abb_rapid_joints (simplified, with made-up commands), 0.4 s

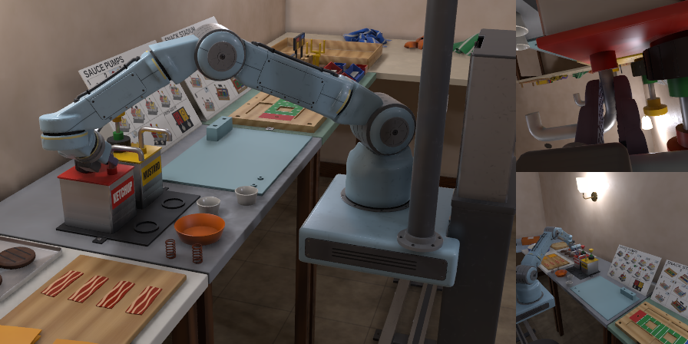R joints -36 58 2 62 -82 119 -83, 595 247 152, 1 -79 -61, 100 0 2, 10. Torso joints 513. Base. Camera -178 1432 688, 32 -87 -38, -94 -34 -1
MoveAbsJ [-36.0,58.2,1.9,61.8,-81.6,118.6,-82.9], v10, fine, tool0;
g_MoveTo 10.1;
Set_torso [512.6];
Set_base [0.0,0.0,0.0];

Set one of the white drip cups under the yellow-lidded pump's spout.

MoveAbsJ [-37.6,58.1,1.2,60.3,-81.6,121.1,-84.2], v50, fine, tool0;
g_MoveTo 21.3;
Set_base [0.0,-0.2,0.0];
